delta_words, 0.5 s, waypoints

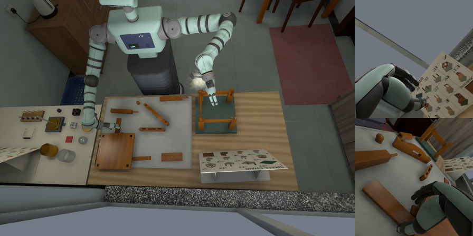R -595 1178 416, 0 100 0, 100 0 -1, 53, tips 13 6 105, 18 72 105, 4 72 105. L 83 843 422, 23 89 -38, -13 42 90, 25, tips 13 -21 104, 18 -59 106, 3 -58 106. Base. Camera 2007, -11 92 37, 99 12 0

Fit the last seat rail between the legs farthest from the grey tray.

R down 33 tipaway 0 open 1t500500500i500500500m500500500 L right 0 tipaway 0t500501500i500500500 B500500500
